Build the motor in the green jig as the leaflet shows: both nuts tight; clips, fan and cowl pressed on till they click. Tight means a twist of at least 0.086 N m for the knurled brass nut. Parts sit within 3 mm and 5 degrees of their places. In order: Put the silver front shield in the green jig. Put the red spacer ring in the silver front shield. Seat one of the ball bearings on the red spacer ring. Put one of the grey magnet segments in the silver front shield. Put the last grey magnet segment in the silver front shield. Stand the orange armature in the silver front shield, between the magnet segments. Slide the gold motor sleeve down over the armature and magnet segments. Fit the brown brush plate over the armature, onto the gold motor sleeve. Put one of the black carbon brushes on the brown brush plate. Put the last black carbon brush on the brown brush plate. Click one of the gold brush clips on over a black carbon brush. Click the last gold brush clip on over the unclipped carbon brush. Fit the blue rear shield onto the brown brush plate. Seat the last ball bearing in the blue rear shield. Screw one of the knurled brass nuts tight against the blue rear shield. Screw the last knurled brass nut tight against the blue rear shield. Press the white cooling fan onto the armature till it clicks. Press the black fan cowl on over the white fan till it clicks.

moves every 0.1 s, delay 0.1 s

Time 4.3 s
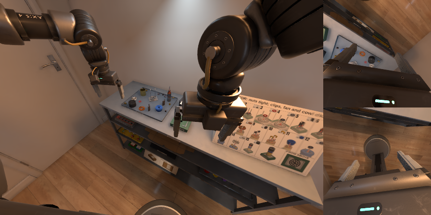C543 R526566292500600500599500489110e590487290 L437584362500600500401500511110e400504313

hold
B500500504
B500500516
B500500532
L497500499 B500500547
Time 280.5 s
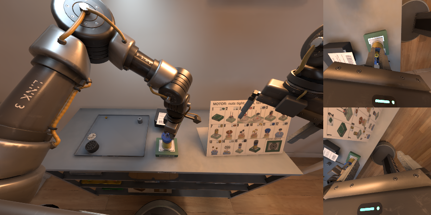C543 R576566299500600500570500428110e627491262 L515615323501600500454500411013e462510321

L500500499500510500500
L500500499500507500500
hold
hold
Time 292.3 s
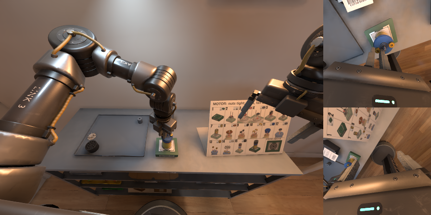C543 R576565299500600500570500428110e627491262 L502614324500600500572500431013e446523331

L498500503500558500500
L499500503500559500500
L499500503500559500500e503491496
L500500503500559500500
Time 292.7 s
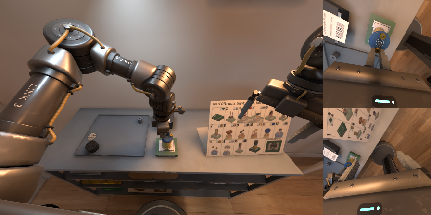C543 R576566299500600500570500428110e627491262 L502614325500600500496500400013e446520330

L501500503500559500500
L501500503500558500500
L501500502500551500510e505491495
L500500501500512500507
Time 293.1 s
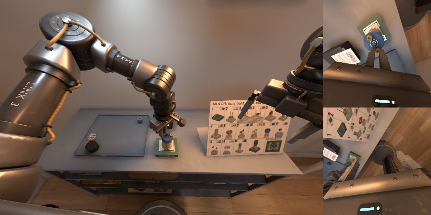C543 R576566299500600500570500428110e627491262 L502615326500600500423500436013e447517328

L498499499500469500500
L498499498500446500500
L498500497500441500500
L499500497500441500500e498506503
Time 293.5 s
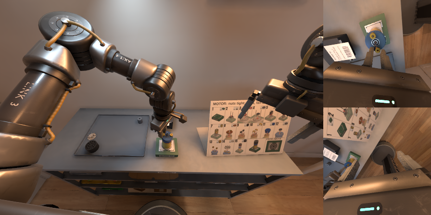C543 R576565299500600500570500428110e627491262 L502614325500600500456500410020e447517328

L500500497501441500500
L501500497500441500500
L501500497500441500500
L501500498500441500500
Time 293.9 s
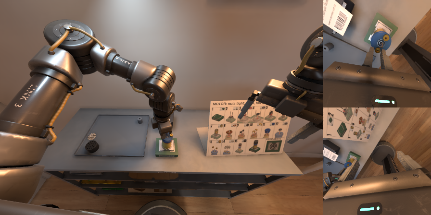C543 R576566299500600500570500428110e627491262 L502614324500600500539500408020e445520330

L501500498500449500480
L500500499500489500500e501499499
L499500501500532500500
L498500502500555501500
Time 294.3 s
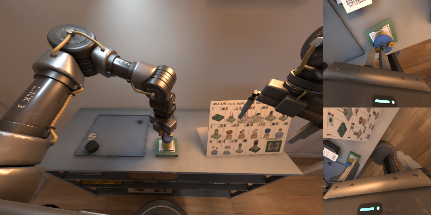C543 R576565299500600500570500428110e627491262 L502614324500600500572500431014e445522331

L498500503500559500500
L499500503500559500500e502490496
L499500503500559500500
L500500503500559500500
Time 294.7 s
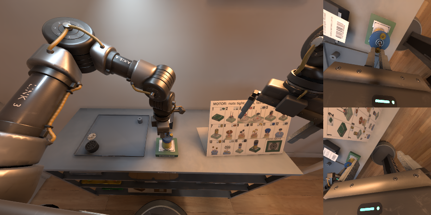C543 R576565299500600500570500428110e627491262 L502614325500600500496500400013e446519329

L500500503500559500500
L501500503500559500500
L501500502500555500500e506491495
L501500501500535500500
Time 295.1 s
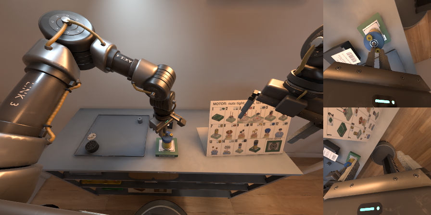C543 R576565299500600500570500428110e627491262 L502614326500600500422500437013e447516328

L500500501501513500500
hold
L499500501500500500500
hold
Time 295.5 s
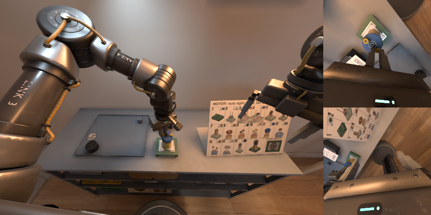C543 R576565299500600500570500428110e627491262 L503614326500600500411500454013e448514327

hold
L498500499500476500510
L498500498500453500507
L497500498500441500500
